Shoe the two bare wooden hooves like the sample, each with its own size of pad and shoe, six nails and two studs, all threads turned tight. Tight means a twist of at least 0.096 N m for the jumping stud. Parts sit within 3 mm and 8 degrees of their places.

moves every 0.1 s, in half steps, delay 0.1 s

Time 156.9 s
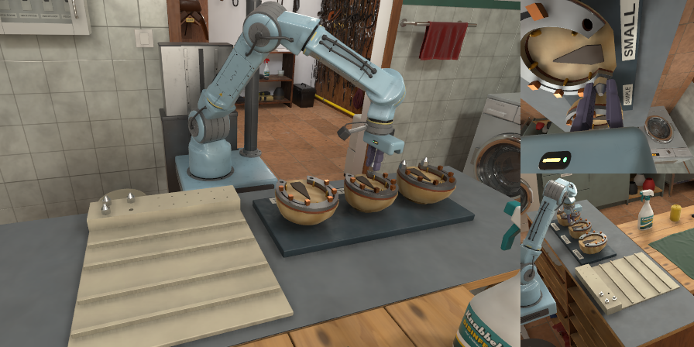C526 R576594459500600502462498592017e504512478

hold
R500504500500524500500
R502504500500550500500
R504506500500576502500
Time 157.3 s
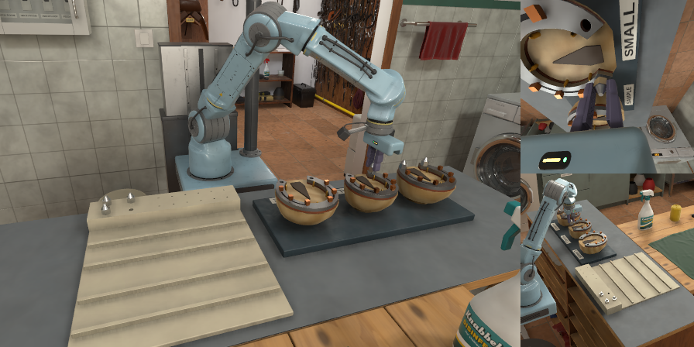C526 R577594459500600502474498596017e505512479

R506508500500596502500e517500513
R506508498500606502500
R506508496500608502500
R506508496500612504500
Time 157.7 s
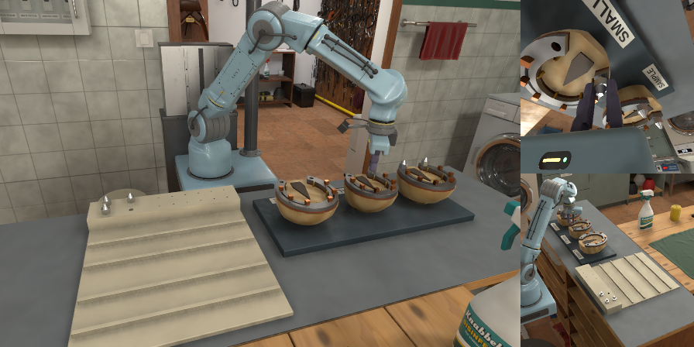C526 R578594459501600502543498590017e508511483

R504508494500612504500
R502508494500610502500
R502508492500610502500
R500508492500614504500
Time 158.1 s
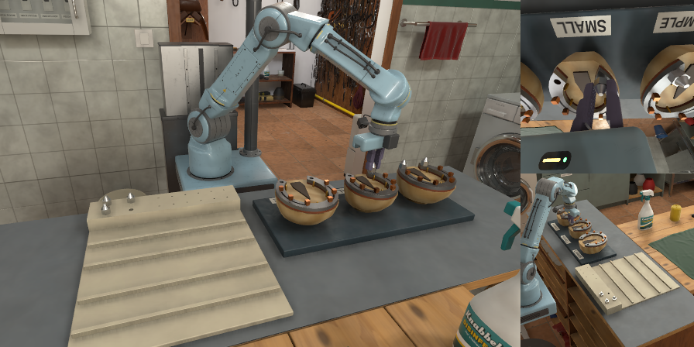C526 R579594457500600501596499528017e512511488

R498508492500612502500
R496508492500612502500
R494508492500614502500
R492508494500612502500
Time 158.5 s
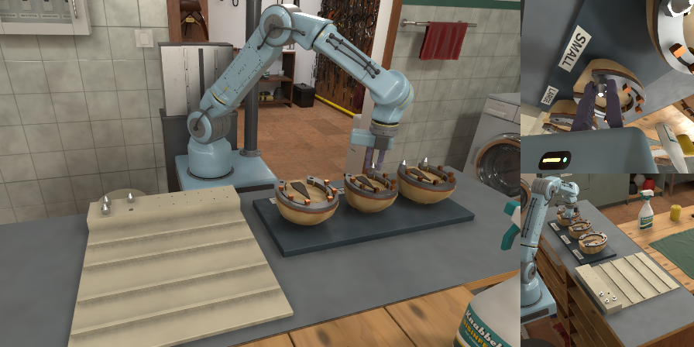C526 R579594456500600502585501447017e515511493

R492508496500612504500
R490508496500612504500
R490508498500610502500
R490506500498610502500
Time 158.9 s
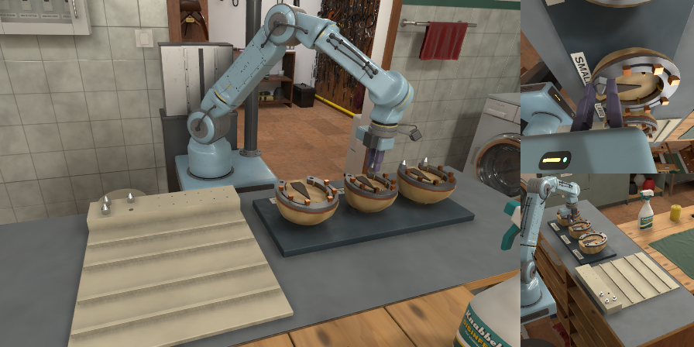C526 R578594455500600502517502401017e518511499

R490506502498610504500e511502523
R490504502500590504500e509502518
R492502502500566502500
R494502502500536502500
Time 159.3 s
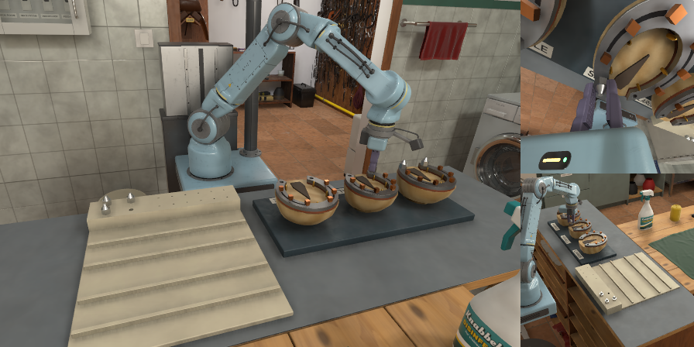C526 R576594455500600502447502415017e520511503

R496502502500514502500
hold
R498502500
hold
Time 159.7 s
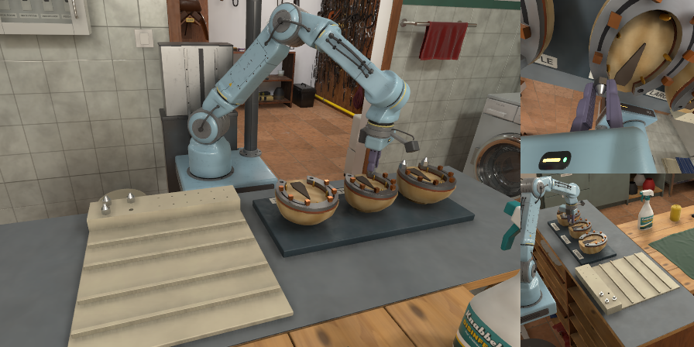C526 R576594455500600502439502421017e521511504

R498502500500500502511
hold
hold
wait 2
R500502500500500500500
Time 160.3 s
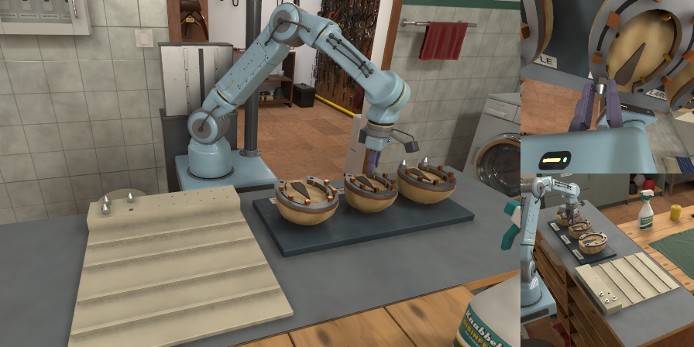C526 R576594455499600502438501421028e521512504

hold
hold
R500498498500490500500
R498498492500468500500
R500498490500440500500
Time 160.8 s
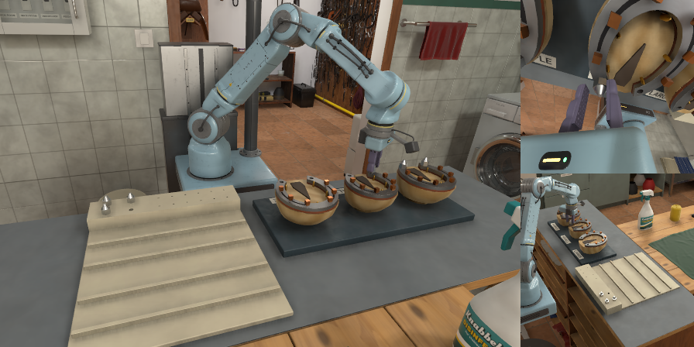C526 R576594455500600502444501417028e520511503

R508500494502414498500
R512500497502398498500
R512500497500392498500
R512500501500392498500
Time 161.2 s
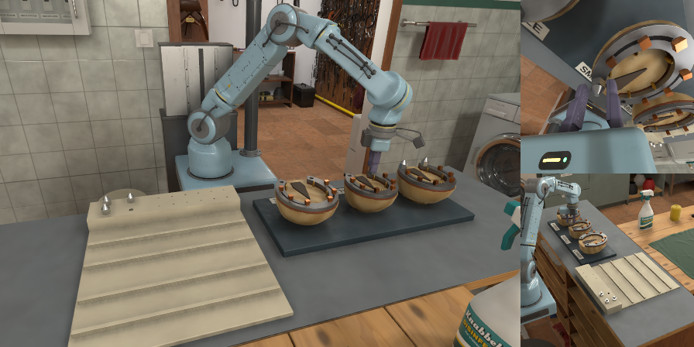C526 R577594453500600502507502400028e518511497

R512500505502388500500
R510500508502390500500
R508500510502392498500
R507500512500390498500
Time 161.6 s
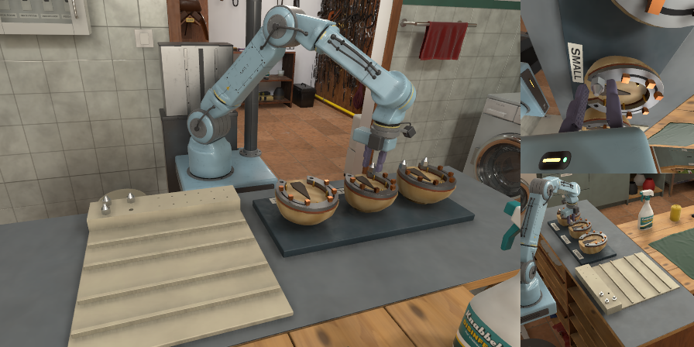C526 R580594455500600502579502439028e516512492

R505500512500390498500
R503500512500392500500
R499500512500390500500
R497500512502390498500
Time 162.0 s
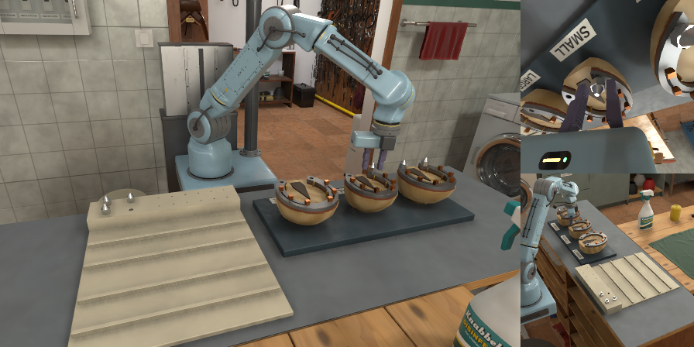C526 R580594457499600501598500518028e513512488

R494500510502392498500
R490500508500390498500
R490500508500390498500
R488500505500390498500
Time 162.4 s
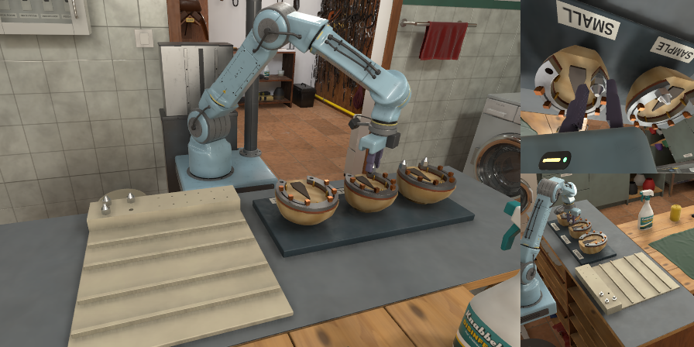C526 R579594459500600502552499585028e508511484

R488500503500392500500
R488500501502392500500e476504469
R488500499502392498500e476506467
R488500495500396498500
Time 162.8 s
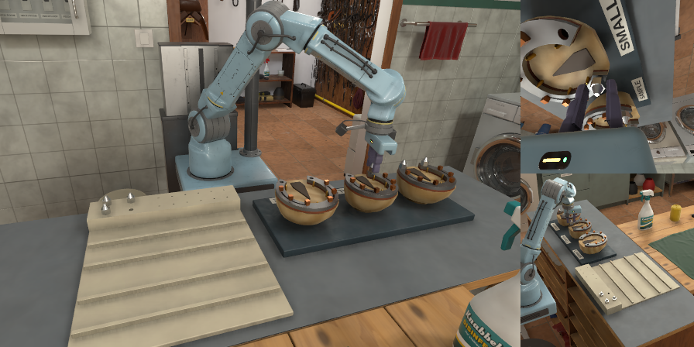C526 R576594460499600502473498596028e504512478

R490500494500394498500
R492500490502396498500
R493500488502398498500
R495500488500396498500
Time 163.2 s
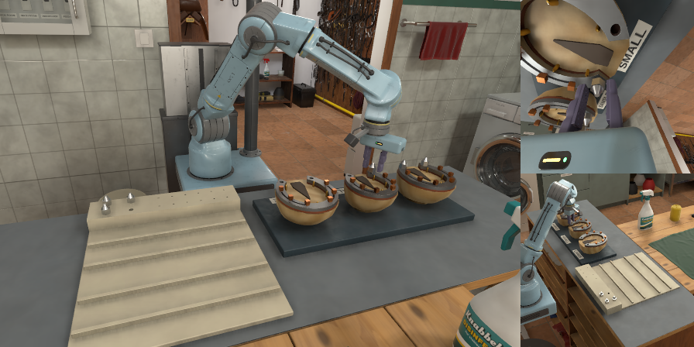C526 R574594458500600502412499547028e500513472

R499502488500400498500
R501500488500400498500e486530455
R504500490500398500500e479550429
R503500488502396498500e480564421
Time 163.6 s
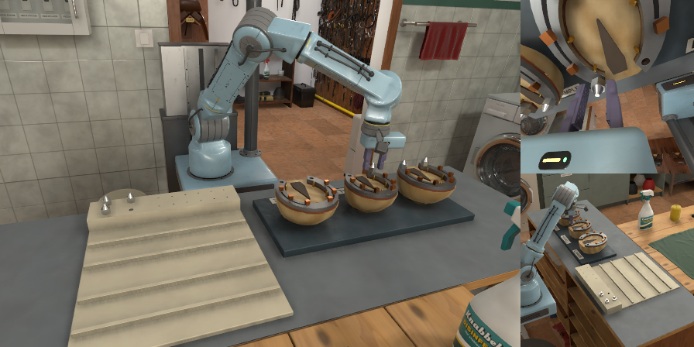C526 R574594456499600502405500470028e496520461

R508500494502414498500e491548448
R510500502500438498472e505524480
R508500506500466500500e508508496
R504502502500488500500
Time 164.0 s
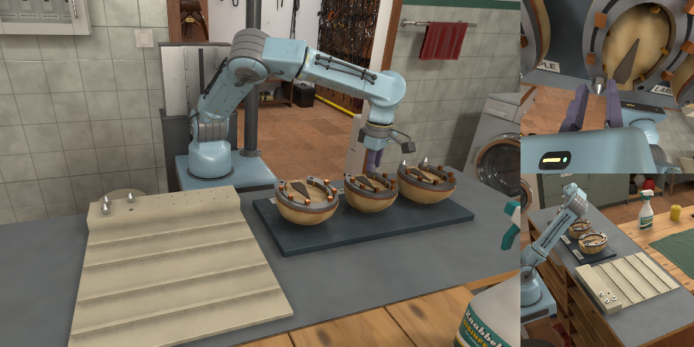C526 R575594455500600502437501423025e496527454

R502502500500498500500
hold
hold
hold
